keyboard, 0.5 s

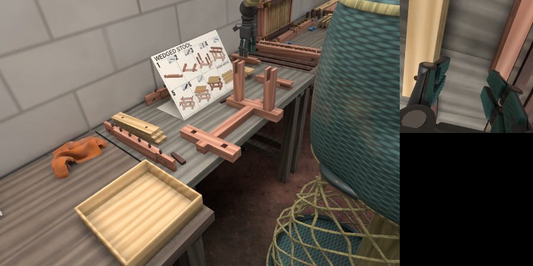R 216 534 1477, -1 100 3, 70 -2 72, 62. Base. Camera 1438, -6 59 81, 100 10 0

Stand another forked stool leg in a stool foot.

> d21 f17 w74 k12 q1 l11
